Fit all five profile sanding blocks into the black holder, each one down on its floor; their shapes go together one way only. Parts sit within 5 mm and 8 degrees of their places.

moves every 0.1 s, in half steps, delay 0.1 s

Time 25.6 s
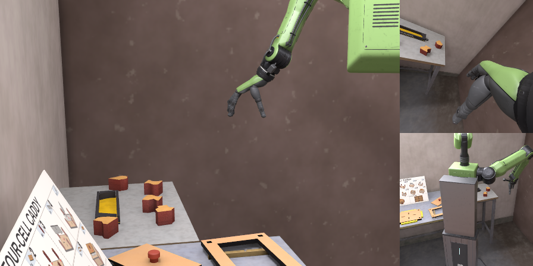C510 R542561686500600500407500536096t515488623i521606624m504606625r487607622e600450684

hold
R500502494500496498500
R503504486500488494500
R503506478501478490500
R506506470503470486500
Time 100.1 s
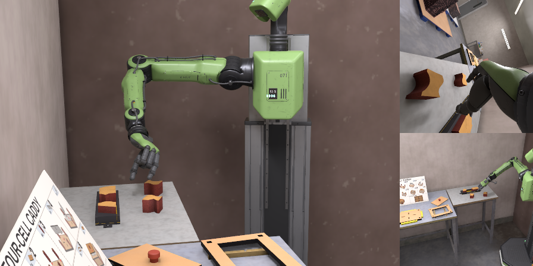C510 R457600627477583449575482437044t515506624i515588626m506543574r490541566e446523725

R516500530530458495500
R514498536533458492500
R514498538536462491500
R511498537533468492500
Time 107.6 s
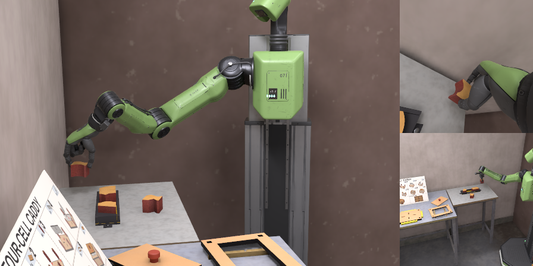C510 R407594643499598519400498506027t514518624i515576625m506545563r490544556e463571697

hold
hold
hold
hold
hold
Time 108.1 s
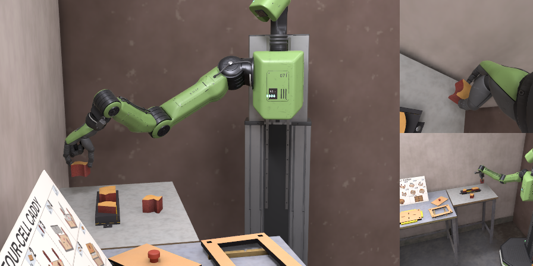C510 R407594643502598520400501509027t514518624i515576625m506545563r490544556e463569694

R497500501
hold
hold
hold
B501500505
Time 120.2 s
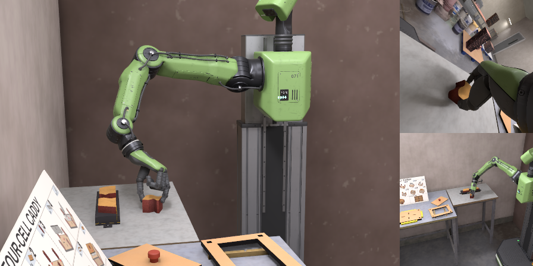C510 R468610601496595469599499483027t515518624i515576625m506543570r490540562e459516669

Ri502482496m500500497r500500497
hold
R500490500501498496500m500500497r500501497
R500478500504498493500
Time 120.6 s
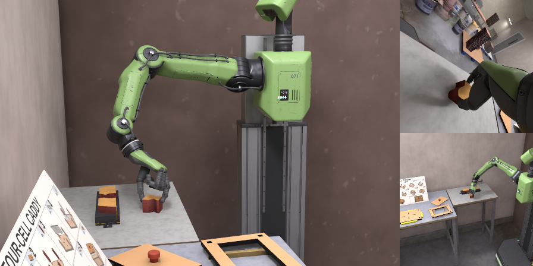C510 R468610601496595469599499483026t515518624i515575625m506543567r490540559e459516669

R499462499505494488500
R497448497506494487500m500501498r500501499
R495440493505502483500
R495444488500516482500
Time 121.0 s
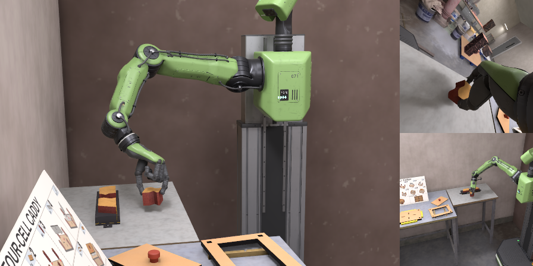C510 R468601601505596473599491486027t515518624i516575625m506544564r490542556e459514669

R494466471492532488500
R496488453486542495500
R500498443480544501500
R500500443478542507500
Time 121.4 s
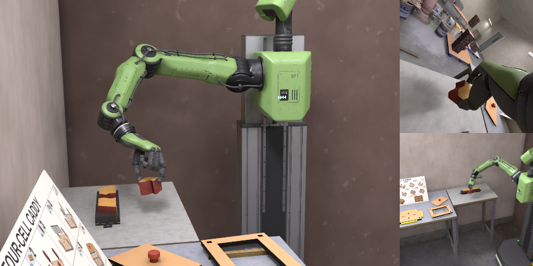C510 R466595594505594465592482464027t515518624i516575625m506544563r490542556e456516676

R496500448479540508500
R492500455481540510500
R489500464482538511500
R488500471482538511500
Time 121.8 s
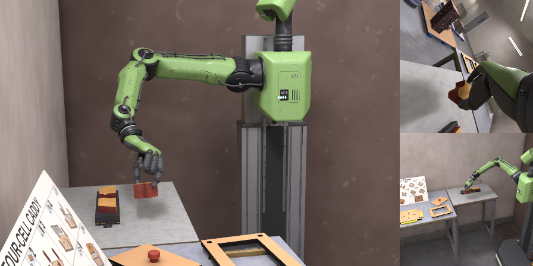C510 R465594584490588454580480444027t515518624i516575625m506544563r490542556e455518679

R487500478484538509500
R485498487484538509500
R484498494486538509500
R482498502486540509500
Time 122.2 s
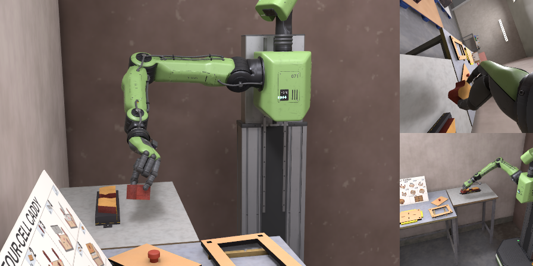C510 R461594579470581450564478426027t515518624i516575625m506544563r490542556e453522682

R481500510488542508500
R480500517489542506500
R479500524490542505500
R479498530489544503500
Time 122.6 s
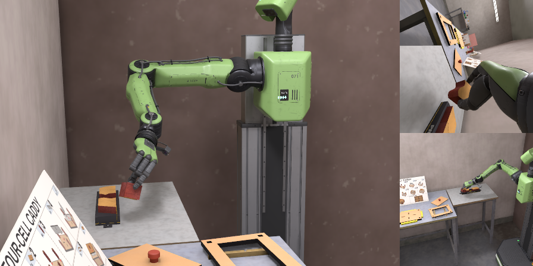C510 R457594581452575455541474412027t515518624i516575625m506544563r490542556e452529686

R478496537490546502500
R478496542491548498500
R477496544490550496500
R477496544490554494500
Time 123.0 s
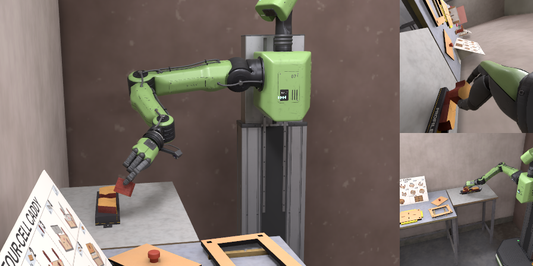C510 R452593588439572468510467406027t515518624i516575625m506544563r490542556e452537690

R476496543491556489500
R475492537491556486500
R473492530491556484500
R473492521490556481500
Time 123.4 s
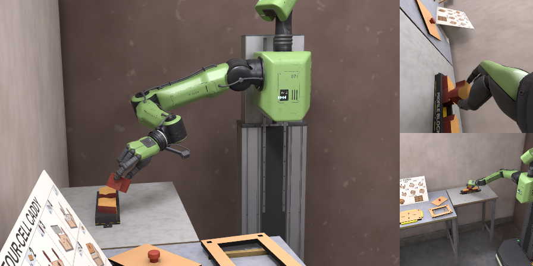C510 R447593598436576488470461413027t515518624i516575625m506544563r490542556e456557693

R471496514493556478500
R469498507493556475500
R467498500496554475500
R466498496498552472500
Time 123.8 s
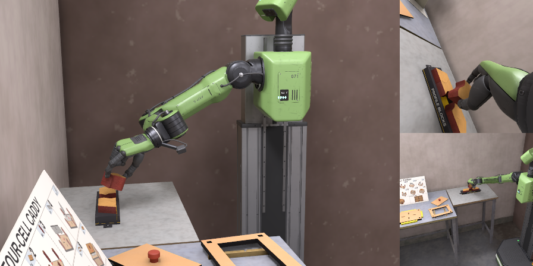C510 R441593601451587510428467439027t515518624i516575625m506544563r490542556e466572682

R469500496502550470500t502519496m500501500r500501500
R472502499505548470500
R479500500505540473500
R486500501504532477500
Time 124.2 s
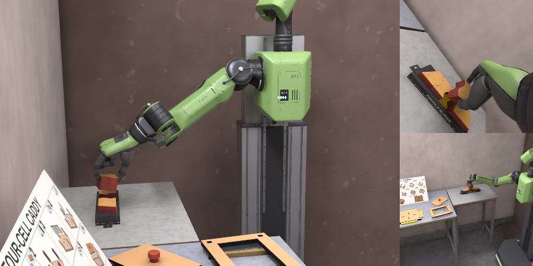C510 R436594601475594524408484465027t516518624i516575625m506545563r490543556e471573670

R493500502503520484500
R497500503504512490500
hold
R501498501
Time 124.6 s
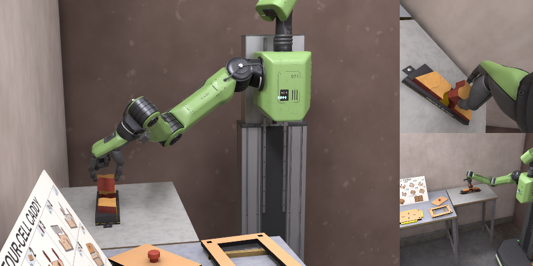C510 R435594601492595530402498481027t516518624i516575625m506545563r490543556e474570662

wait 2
R500500500
R501500499
hold
R504500498
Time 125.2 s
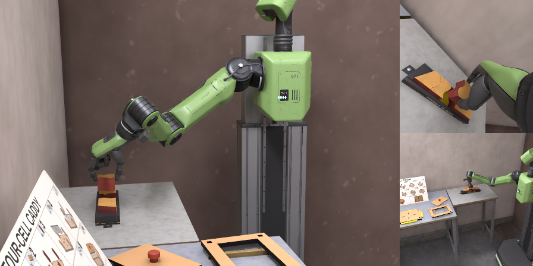C510 R435594601493595530402498482027t516518624i516575625m506545563r490543556e474570661

hold
R500500500500500500500
R500500500
hold
R500506500
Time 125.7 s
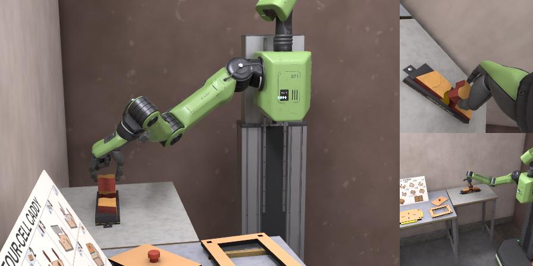C510 R435594601493595530402498482027t516518624i516575625m506545563r490543556e474570661

R500518500501500499500
R500524500
R500518500
R500510500500498500500
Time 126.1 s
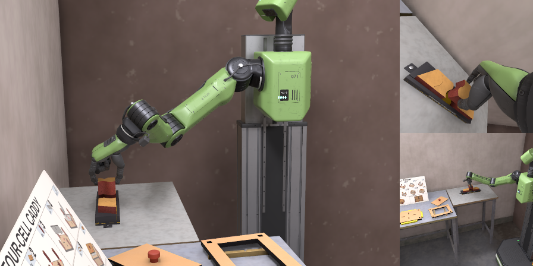C510 R435597601493595530402499482027t516518624i516575625m506545563r490543556e475571662

R500508500
R500510500500500500500
R500514500
R501514501
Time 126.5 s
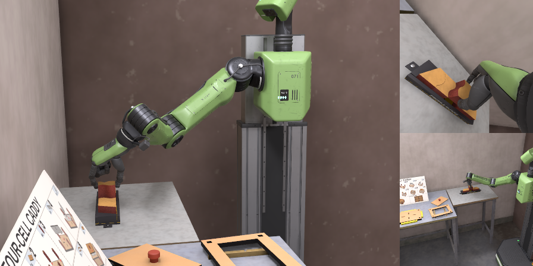C510 R435599601493595530402499481027t516518624i516575625m506545563r490543556e475572662

R501512501
R500508500
R500506500
hold
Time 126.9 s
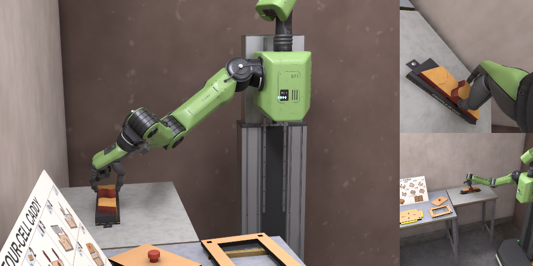C510 R435602601493595530402499481027t516518624i516575625m506545563r490543556e476573663

hold
R500500500
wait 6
R501498501
hold
hold
hold
R500502500
R500504500
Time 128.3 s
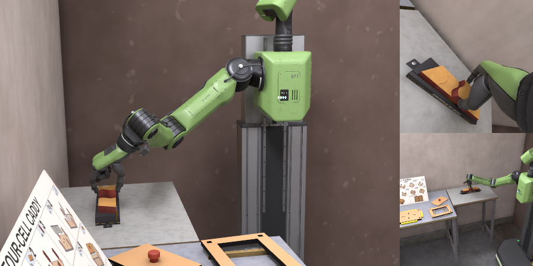C510 R435602601493595531402499481027t516518624i516575625m506545563r490543556e476573663

R500504500
R500504500
R501506501
R501508501
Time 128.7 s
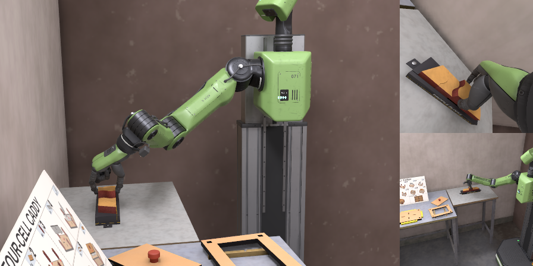C510 R435603601493595530402499481027t516518624i516575625m506545563r490543556e476574663

R501510499
R500514500
R500516500499500501500
R500514500
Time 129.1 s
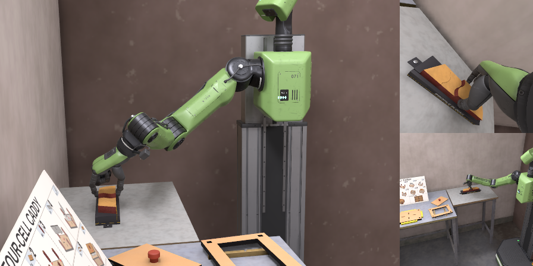C510 R435606601493595530402499481027t516518624i516575625m506545563r490543556e476575663

R501510501
R500508500
hold
R500502500
